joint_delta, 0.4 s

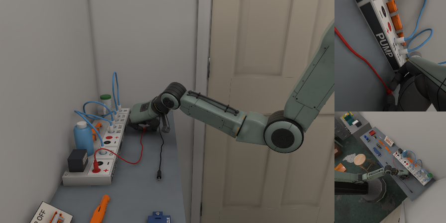R joints -8 13 93 -21 -57 -22, 713 8 4, 27 -52 -81, 92 37 7, 0, tips 21 42 129, 24 70 131, 8 52 80, -14 50 70. Torso joints 655. Base. Camera 106 768 467, 51 -77 -37, -84 -55 0

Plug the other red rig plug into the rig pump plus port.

R500500500499500500506t500496500i499504500m500500500r500500500 B500500500
